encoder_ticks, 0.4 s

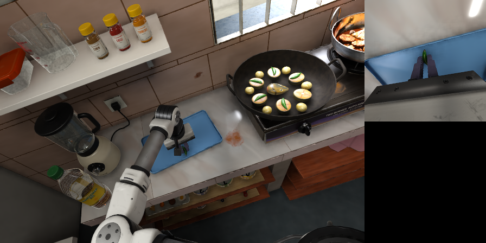R joints -69 86 97 102 95 84 142, 718 158 670, -1 0 -100, -8 100 0, 12. Torso joints 486. Base. Camera 288 102 1382, 62 3 -78, -25 -94 -24
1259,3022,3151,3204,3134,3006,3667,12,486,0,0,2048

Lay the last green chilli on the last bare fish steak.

1258,3034,3138,3209,3119,3017,3666,9,486,0,0,2048
